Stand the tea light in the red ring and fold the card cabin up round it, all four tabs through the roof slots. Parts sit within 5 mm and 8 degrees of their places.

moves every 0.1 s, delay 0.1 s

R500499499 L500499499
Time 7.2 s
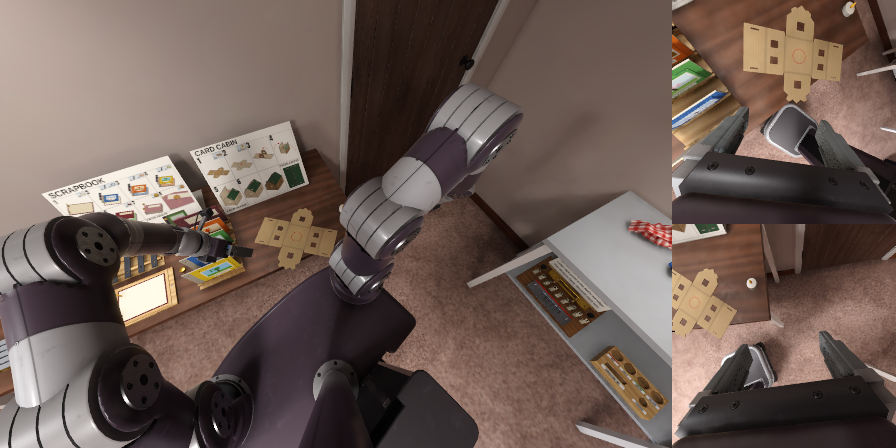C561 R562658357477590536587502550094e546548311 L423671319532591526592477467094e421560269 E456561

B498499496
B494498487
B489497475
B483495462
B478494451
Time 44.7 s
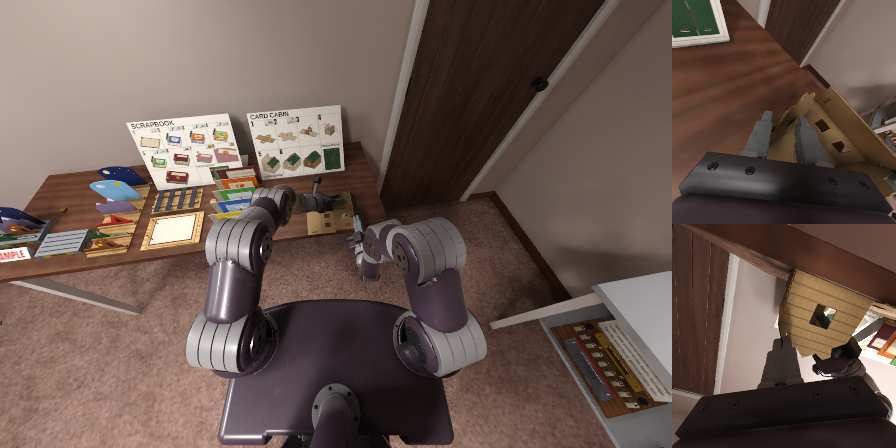C557 R523684377487500599414550489001e533616312 L506694404566555552569484430034e463608330 E500557

L502500489510510509500
L501500493506506506500
hold
hold
hold
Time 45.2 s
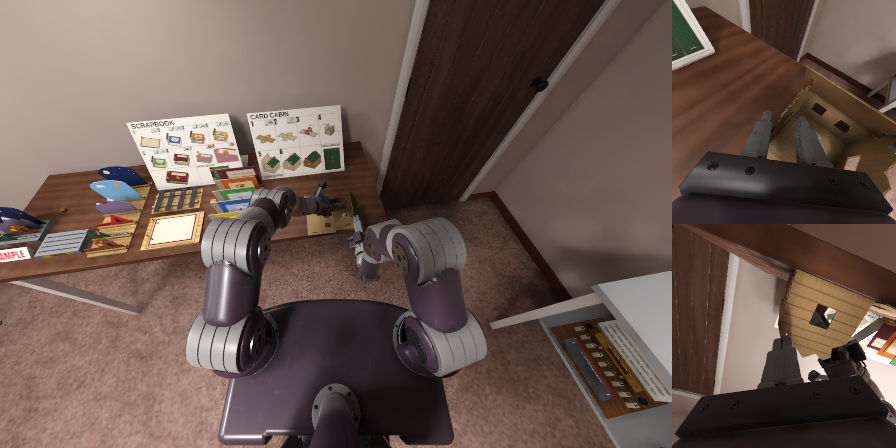C557 R523684376487500599414550489001e533616312 L507695401565556551563497423034e463607329 E500557

L500499500499500500500
hold
L500499499499500500500
hold
hold
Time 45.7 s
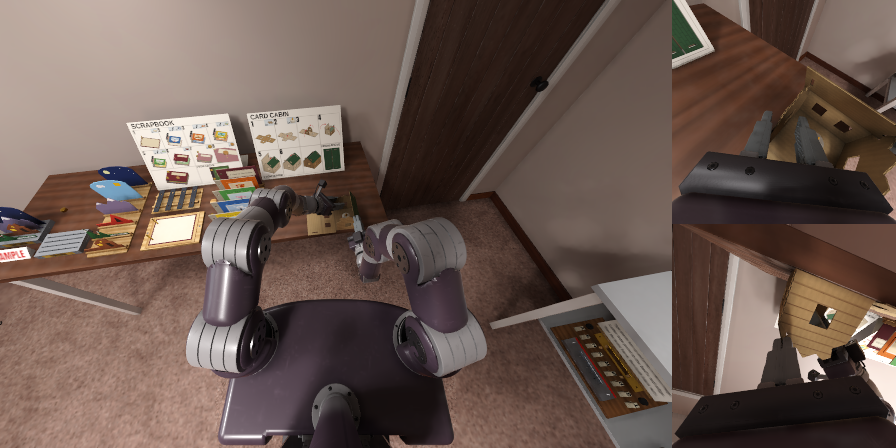C557 R523684377487500599414550488001e533616312 L507695401565557550563496423034e463607329 E500557

R498501499500500493500
R496503499501500486500
R496504499502499483500
R496504499502499483500
R497504499502500483500
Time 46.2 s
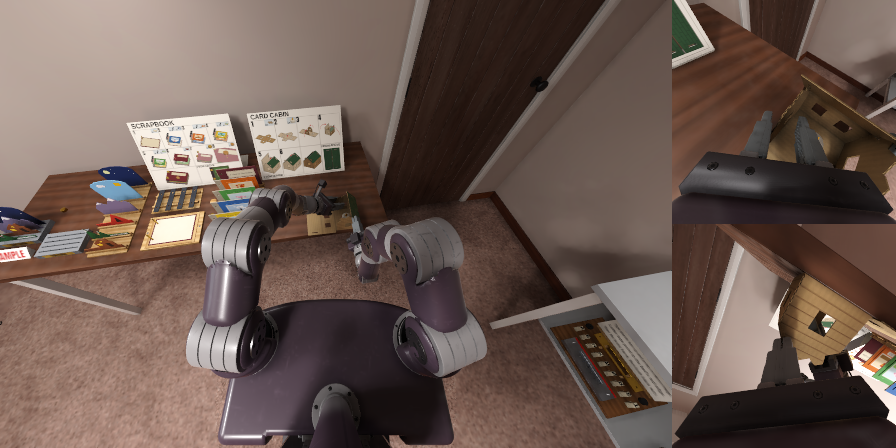C557 R521685376486500599427568490001e531617312 L507695401565557550563496423034e463607329 E500557

R497504499502500484500
R498503499501499490500
L501499499
R500501499499500500500
R500500499499500501500
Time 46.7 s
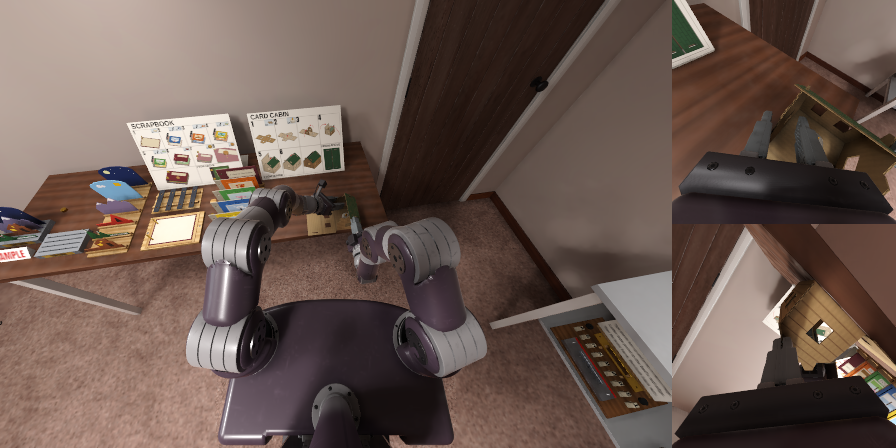C557 R520686376486500599437577491001e531618312 L507695401565557550563496423034e463607329 E500557

hold
R500499499
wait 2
L496495496500500500510
L490490492
R500499499500500500500 L483484486
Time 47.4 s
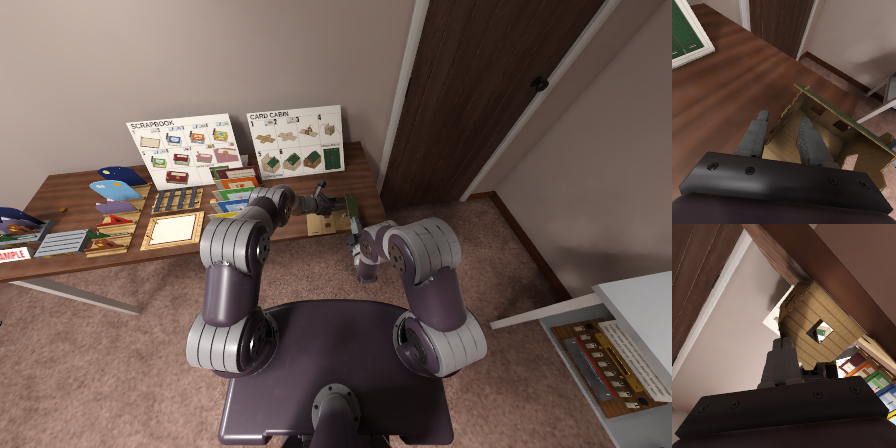C557 R520686376486501599437577491001e531618312 L505693400565557550563496423044e462605328 E500557

L477480481500500499500
L475482478501496497500
L476487476501492494500
L478493474501489491500
L480498474501487490500
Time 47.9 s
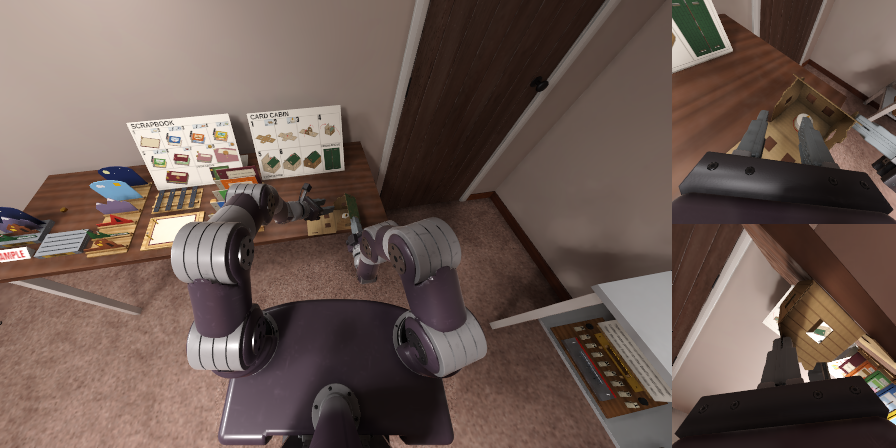C557 R520686376486501599437577491001e531618312 L493686388564551557570491430044e455595321 E500557

L480501474501486490500
L480501473502486490460
R502499500500500502500 L480501473502487490460
R504499500499500505500 L480501473502487490460
R506498500499500509500 L480501474502486490485
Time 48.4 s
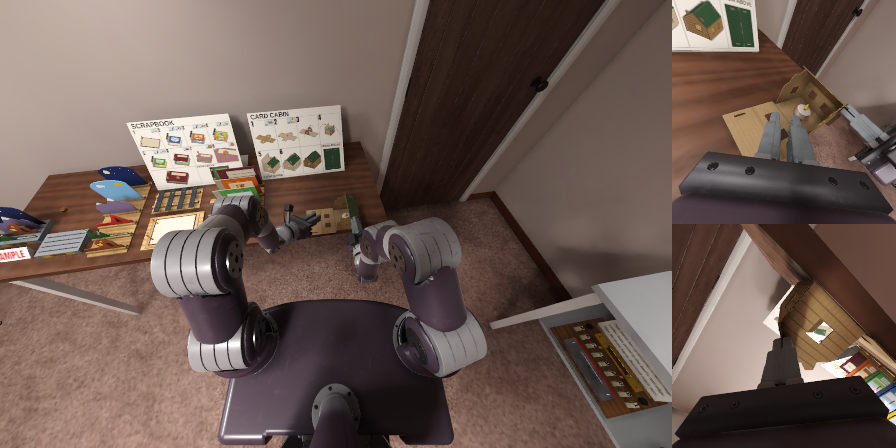C557 R521686376486500599434575490001e532618312 L482686374556539574583479448000e450597314 E500557

R508498500499500511500 L480503474501486490500e493510497
R509498500498500512500 L482509476501486490500
R509499500498500511500 L484517480502487491500
R508499500499501509500 L490526487502490493500
R505500500499501506500 L496530495501493495500
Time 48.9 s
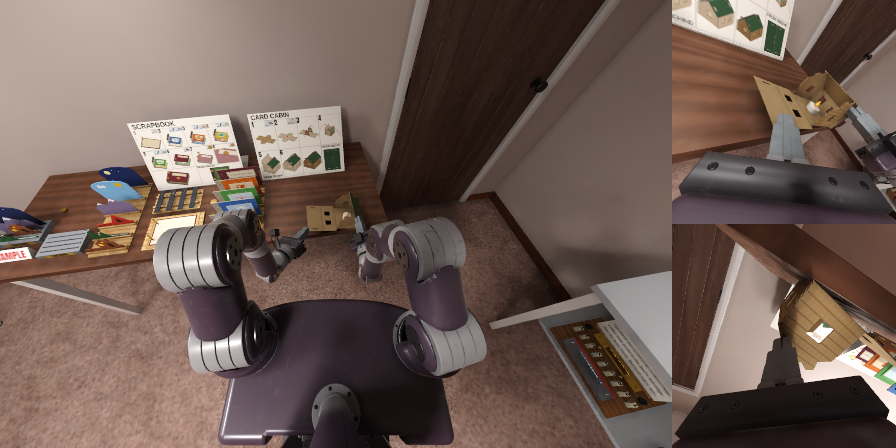C557 R525686377486500599421560489001e535618313 L473694364542528586588465468000e448609312 E500557

R503500500499500503500 L499521498
Le501508506
hold
hold
L505502508
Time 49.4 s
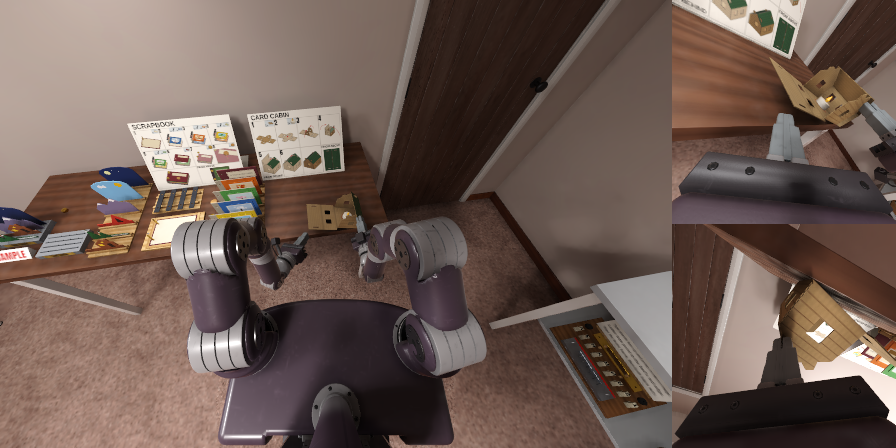C557 R526686377486500599419558488001e536618314 L473700363540527587588464471000e448615314 E500557

L508505516500499500500
L510506520
L509504518500499501500
R498500498500500497500 L508492512499503502500
R495500498500500493500 L507480505499507503500
